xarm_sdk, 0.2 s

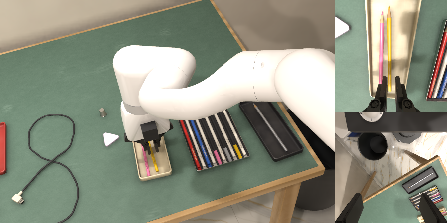R 309 -232 278, 0 0 -100, 0 100 0, 89. L 688 87 61, 0 0 -100, -83 -55 0, 12. Camera 391 596 846, 28 -59 -76, -94 -31 -11
right.set_servo_cartesian([308.8, -232.1, 277.9, 180.0, 0.0, 180.0])
right.set_gripper_position(850)
left.set_servo_cartesian([687.8, 87.2, 61.0, -179.9, -0.2, -56.3])
left.set_gripper_position(119)

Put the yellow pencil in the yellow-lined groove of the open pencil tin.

right.set_servo_cartesian([308.9, -231.9, 278.0, 180.0, 0.0, 180.0])
left.set_servo_cartesian([689.4, 87.1, 54.5, -179.9, -0.2, -56.4])
